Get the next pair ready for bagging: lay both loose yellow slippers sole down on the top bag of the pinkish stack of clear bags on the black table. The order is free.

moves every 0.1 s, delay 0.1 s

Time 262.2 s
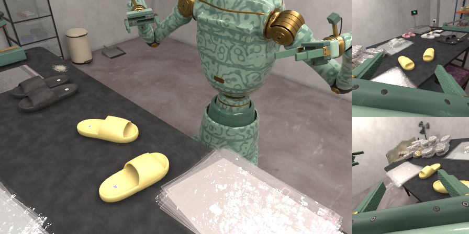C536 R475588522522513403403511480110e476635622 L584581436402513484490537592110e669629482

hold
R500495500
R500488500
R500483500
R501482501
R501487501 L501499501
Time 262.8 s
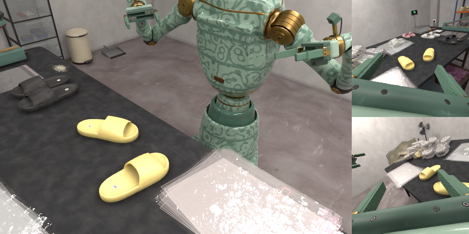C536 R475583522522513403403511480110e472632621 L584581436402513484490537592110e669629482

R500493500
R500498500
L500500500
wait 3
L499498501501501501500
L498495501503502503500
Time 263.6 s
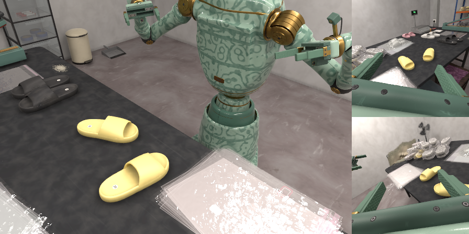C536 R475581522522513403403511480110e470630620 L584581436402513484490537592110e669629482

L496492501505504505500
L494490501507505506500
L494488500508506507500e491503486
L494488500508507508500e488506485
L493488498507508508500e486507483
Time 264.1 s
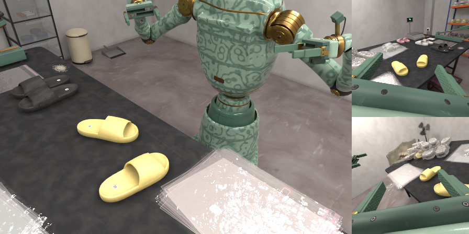C536 R475581522522513403403511480110e470630620 L581576437400505494495525597110e665630476

L492488498506508508500e483508481
L492488498506509507500e480508480
L491487498507510507500e478507478
L490484498507512508500e476504476
L488483499506513507500e474503474
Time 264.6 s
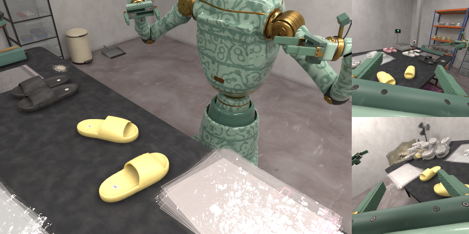C536 R475581522522513403403511480110e470630620 L577571436401493509508514599110e657633467

L487482499505514507500e471501473
L484483498504514506500e469500473
L478488495505513504500e464499473
L468495490507512502500e458500475
L455501487509512500500e452499476
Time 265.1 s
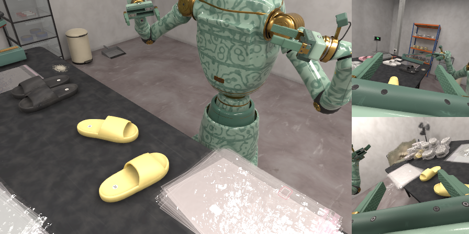C536 R475581522522513403403511480110e470630620 L569562435407481532532505595110e641633453

L442503489510513497500e448496477
L432504496509514494500e446490478
L426504505507514491500e445485481
L422507514505513487500e446481484
L419511521505511484500
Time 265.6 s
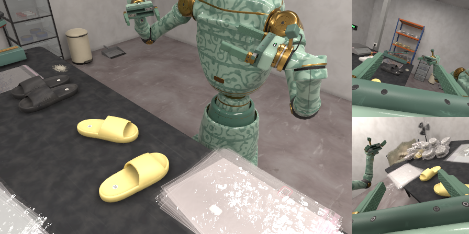C536 R475581522522513403403511480110e470630620 L537563432417482552555488583110e612629441

L418517528504510482500
L419522534501508480500
L423527538498506478500
L431530539494504478500e460471500
L440533538491502478500e464468501
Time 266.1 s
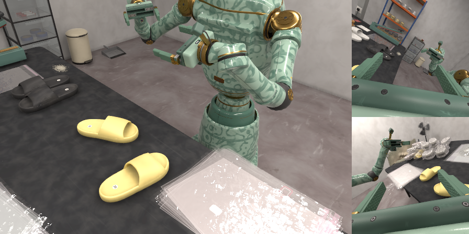C536 R475581522522513403403511480110e470630620 L494573448426507567561465571110e585616438

L448535534488500479500e467468503
L455536529486498480500e469468506
L462536521484496482500e472468507
L469533513483495484500e476468508
L475530505482494486500e479470509
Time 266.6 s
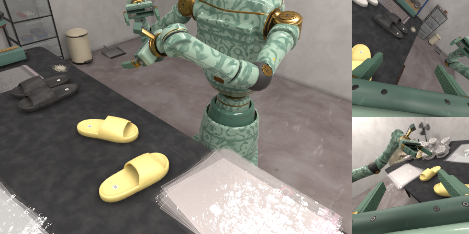C536 R475581522522513403403511480110e470630620 L466593465437551558545463581110e565595442

L480526498482493487500e481473511
L485522493482493489500e484474510
L488517489483493492500e487476509
L491512486485493494500e490481508
L493507485487494495500e491483508
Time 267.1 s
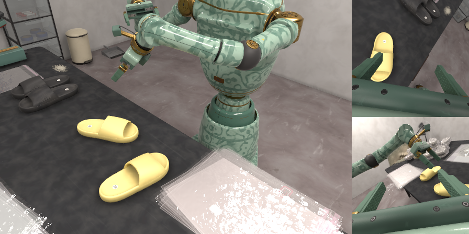C536 R475581522522513403403511480110e470630620 L457604463443576533530482594110e558584446

L495505486488495496500e493485507
L497502488490496497500e495488506
L498500492493497498500e496492505
L499500496e497495503
hold
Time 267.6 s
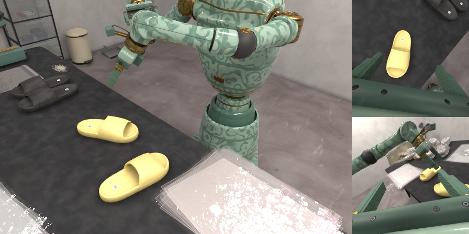C536 R475581522522513403403511480110e470630620 L454606456446584512521499598110e554576450

L501499499499499500500
hold
L500499500500500500500
L500500500
R500503500e499501502 L500504500e500503498
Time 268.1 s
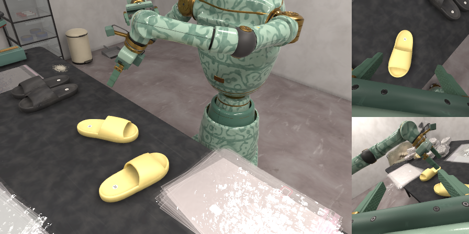C536 R475581522522513403403511480110e470630620 L454607455447584511520500598110e554576450

R499510499e497504506 L500510500e500508495
R499517499e496510508 L500518499e499515491
R499523499e497515508 L500524499e499520489
R500528499500500499500e501519508 L500528500e499523488
R499526499501500499500e500520504 L500525500501500500500e499521489
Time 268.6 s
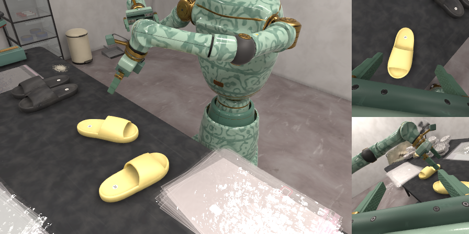C536 R474588521522513403403511480110e469634623 L454615455447584511520500598110e554582447

R497526497502500499500e498520500 L501521500e498519490
R496524495502500499500e496519498 L501517500e499517490
R495526494502500498500e496520498 L501517500e498518490
R495526495502500498500e496521497 L500518501e498518490
R494529494502500498500e497522497 L500518501e498518490
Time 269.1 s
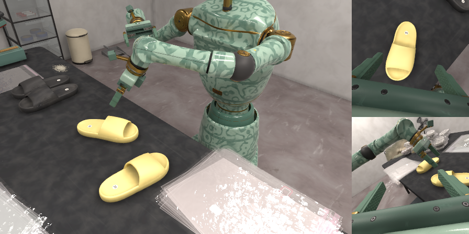C536 R472604519522515404403515480110e468647623 L454628455447584512520499598110e553595440

R495528494502500498500e496521497 L501517500e498518490
R495529494502500497500e496521497 L502516500499500500500e498518489
R495526495502500498500e494521496 L502515502e498517489
R496518497502500499500e493516496 L501508502e498512491
L501501501
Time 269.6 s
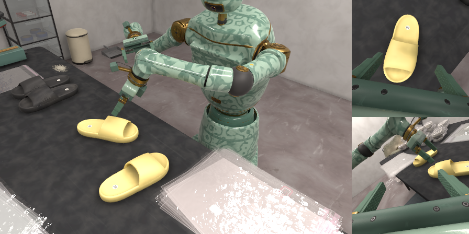C536 R469618516523518404404519481110e466656622 L454636455447584511520500598110e553602435

R501500500500500500500
hold
hold
L500501500
L498501500
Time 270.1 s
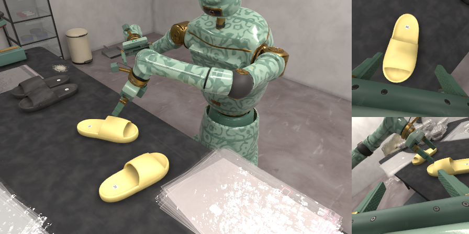C536 R469620515523518404404520481110e465658621 L454637455447584511520500598110e552603434

L489508499
L479517498
L470524498
L467528498499499501500
L470531498
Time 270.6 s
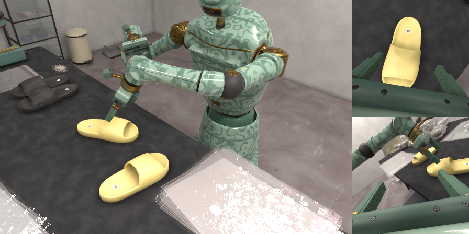C536 R469620515523518404404520481110e465658621 L446643455447584511520499598110e546607439

L477532498500498501500
L485530499
L490527500
L494522500
L497516500
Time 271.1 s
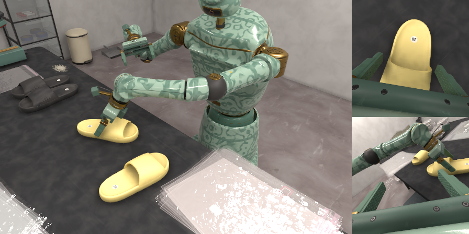C536 R469620515523518404404520481110e465658621 L434660454447584510518500598110e535617451

L499509500
hold
hold
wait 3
L501499500
hold
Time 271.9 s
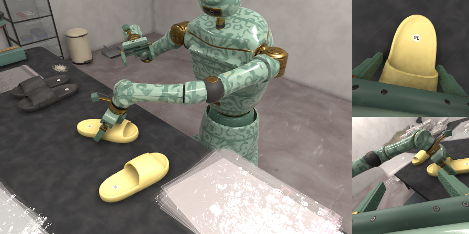C536 R469620515523518404404520481110e465658621 L433664454446584510518500598110e535619452

hold
L501499501500500500460
L501499501500500500460
L500499500499500500460
L500499500500500500490
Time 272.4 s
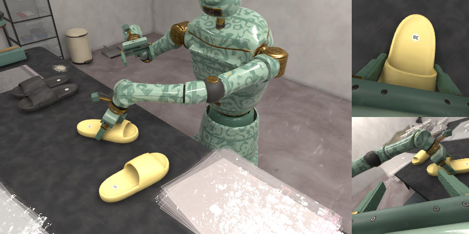C536 R469620515523518404404520481110e465658621 L434664454446584510518500598092e535618451

L500499501500500500490
L502491499500500500490
L504478498500499500490
L510466492500497500490
L519462485500495500490
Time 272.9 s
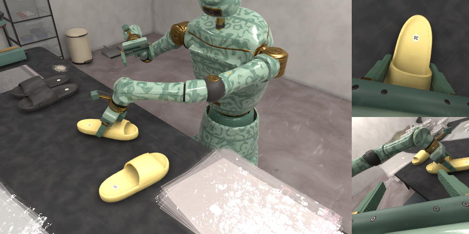C536 R468620515523518404404520481110e465658621 L434660453446584509518500598076e536616450

L529467476500493500490
L537477471500492500490
L542486467500492499490
L544494466500491499490
L544498466500491499490
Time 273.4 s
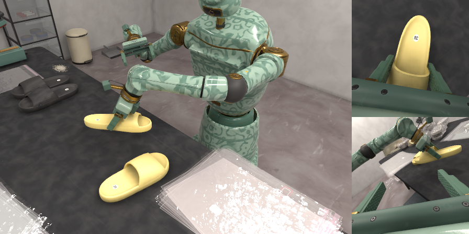C536 R469620515523518404404520481110e465658621 L450645440445584502505500600067e551608434

L544500466500492499490
L544500465500492499500
L544500465500491499500
L545499465500491500500
L545499466500491500500
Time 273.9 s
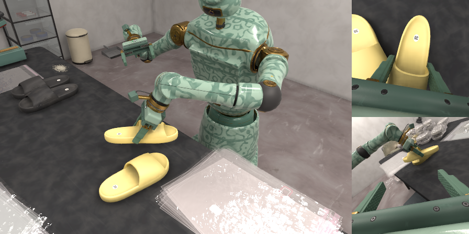C536 R469620515523518404404520481110e465658621 L475645420446584492487500599065e579607420

L545500465500491499500
L544500466500491499500
L544500466500491499500
L544499466500491500500
L544499465500491500500
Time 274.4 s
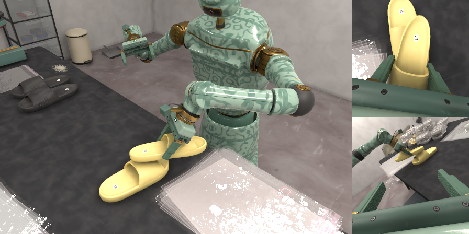C536 R469620515523518404404520481110e465658621 L496645403447584484472500596065e596608417

L545499465500491499500
L544499466500492499500
L544499466500491500500
L543500467500491500500
L544499467500491499500
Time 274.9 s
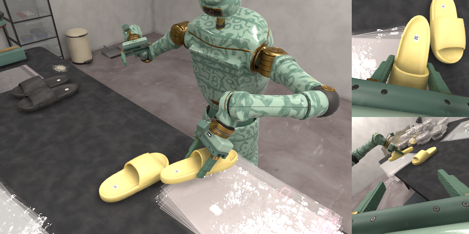C536 R469620515523518404404520481110e465658621 L522645382451584476455500589065e617610418

L544499466500491499500
L544498466499491500500
L543499467499491500500
L543500467500491500500
L540503470500492500500
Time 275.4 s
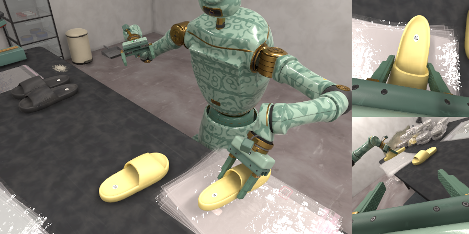C536 R469620515523518404404520481110e465658621 L545645364456584468441500581065e628611422

L536506473499493500500
L529511478499494500500
L521516485500495500500
L512513492
L505506497
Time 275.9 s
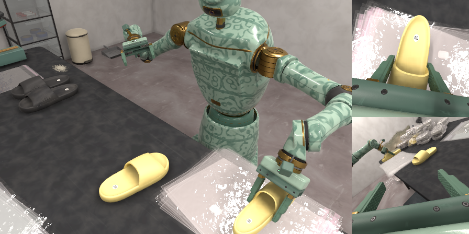C536 R469620515523518404404520481110e465658621 L560651351459584464433500574065e632613423

hold
hold
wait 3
L499499501
Le500496500
hold
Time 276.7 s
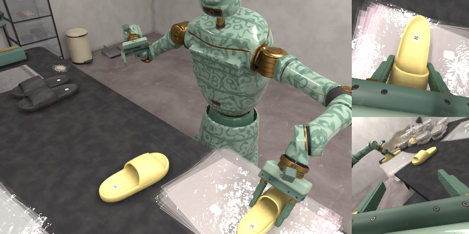C536 R469620515523518404404520481110e465658621 L560652351459584463433500574065e632613423

hold
L501499501
L501501500501500499500
L499509497505499496500
L497517494509499495500
L497519496507500496500
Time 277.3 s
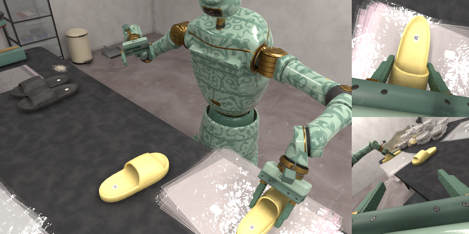C536 R469620515523518404404520481110e465658621 L560655350463587467432498574065e627612421

L499514499503500498500
L501506501
L501503501
hold
hold
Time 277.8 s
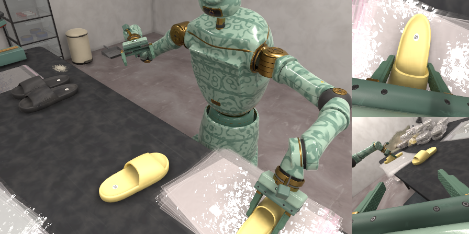C536 R469620515523518404404520481110e465658621 L559660349465589471432497574065e625613420

L500500500500500500540
L500500500500500500540
L500500501501500500528
L500499501
hold
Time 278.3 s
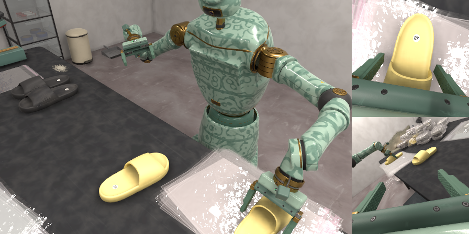C536 R469620515523518404404520481110e465658621 L559660349465589471432497573107e625613420

hold
hold
hold
L502484501
L502469503
L499458507
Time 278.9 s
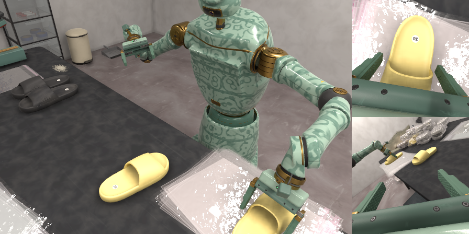C536 R469620515523518404404520481110e465658621 L560656349465589472432496573110e625613420

L493456510499501500500
L481462516
L469471522499501500500
L460484525499502500500
L457494525499502501500
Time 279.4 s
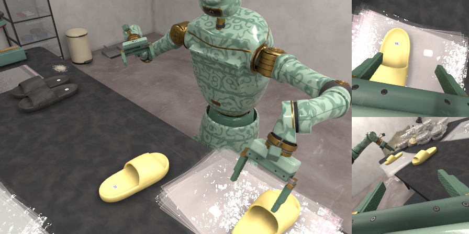C536 R469620515523518404404520481110e465658621 L548637359464588470433498575110e622606420

L455499526499502501500
L455500526498501501500
L455500526498501501500e477495496
L455501526499502501500
L455500526499502501500
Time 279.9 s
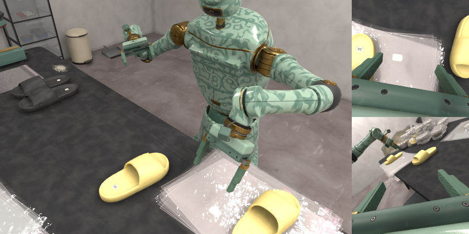C536 R469620515523518404404520481110e465658621 L523637373461587469436499576110e609604418

L455502526499502501500
L455502526498501502500
L456503526498501502500
L455504527499502501500
L456505525499502501500
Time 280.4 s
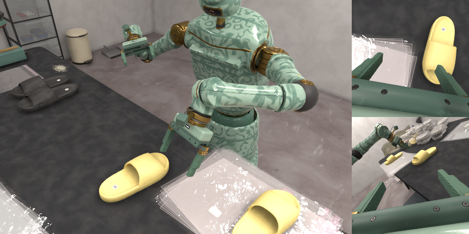C536 R469620515523518404404520481110e465658621 L499639387459585468438499578110e591604418

L460505524498501501500
L464505521498501501500
L468505519
L474505516499501501500
L486502509
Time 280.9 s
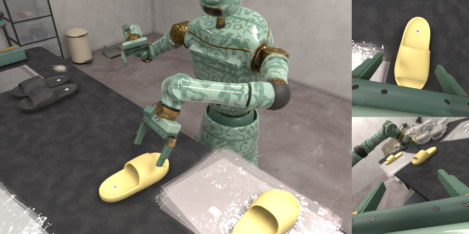C536 R469620515523518404404520481110e465658621 L481641398457584467439500579110e577605421

L496500503
hold
hold
L492508493
L484517486500499500500
L480525483
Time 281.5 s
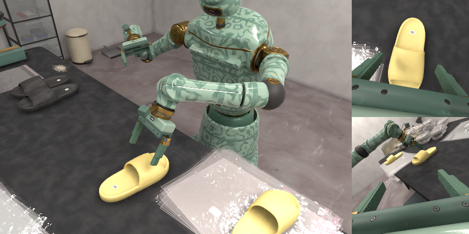C536 R469620516523518404404520481110e465658621 L478643398457584467439500580110e573606422

L482528484500499500500
L486529488500499501500
L491528492
L495523495
L498517498
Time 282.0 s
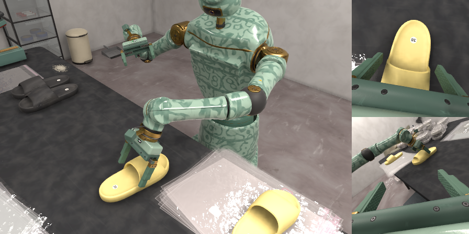C536 R469620515523518404404520481110e465658621 L469659390457584467438500579110e562616427

L499509499
hold
L501499500
L501499501
hold
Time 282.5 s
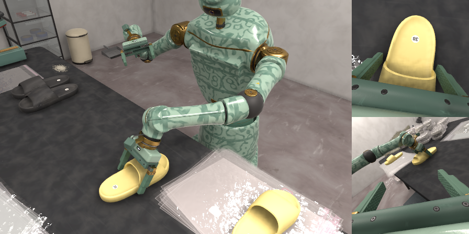C536 R469620515523518404404520481110e465658621 L468663390457584466438500579110e562617427

L500499500500500500460
L500499500500500500460
L501499500500500500460
L501499500500500500490
L501498500500500500490
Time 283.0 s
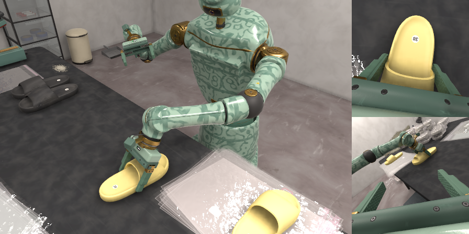C536 R469620515523518404404520481110e465658621 L468663390457584466438500579084e561617427

L502487500500500500490
L505474499499499500490
L514465497499499500490
L524464496500499500490
L536470493501499500490
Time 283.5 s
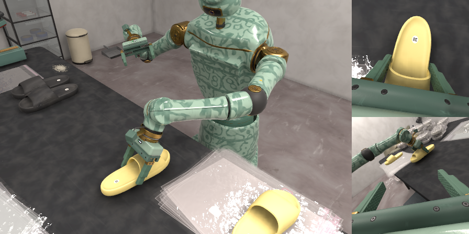C536 R468620515523518404404520481110e465658621 L472652389458584465437501578074e567610424

L544479491500499500490
L548488489500499500490
L550494489501499500490
L551497490501499499490
L551498490500499499490
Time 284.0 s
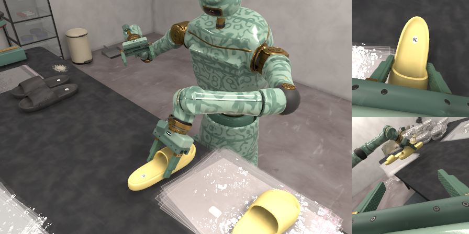C536 R469620515523518404404520481110e466658621 L496644383458583465436500577066e592608417

L551499490500498500490
L551500489501498500490
L550501490
L548502490500499499500
L544505491
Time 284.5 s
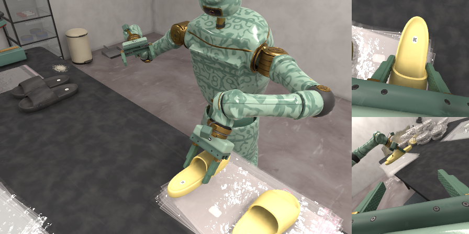C536 R469620515523518404404520481110e465658621 L523645378459584464434500575064e616609418

L538508493500499500500
L528513495
L519516497
L510511498
hold
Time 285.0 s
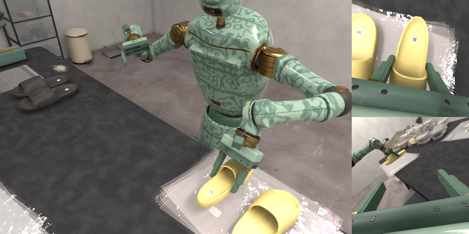C536 R469620515523518404404520481110e465658621 L538651374460584463433500574064e627612421

hold
hold
L497508499506501499500
L494517497510502498500e484499494
L495519497508502498500
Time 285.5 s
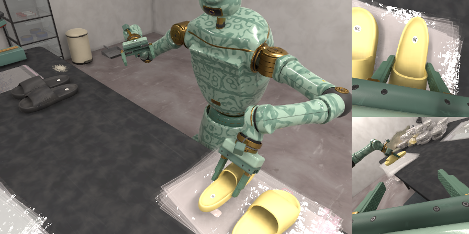C536 R469620516523518404404520481110e465658621 L538654374460586468434497575064e626613421

L499515499
L501508501501500500500
hold
hold
L501501500500500499540
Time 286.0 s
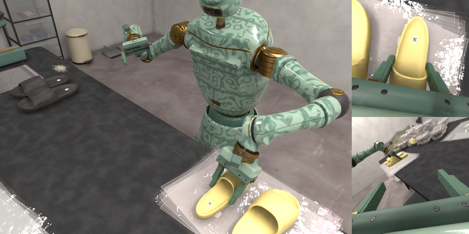C536 R469620515523518404404520481110e465658621 L537659373461588473435494575064e623613420

L501500500500500499540
L500499500501500500528
hold
L500498501
L502485502
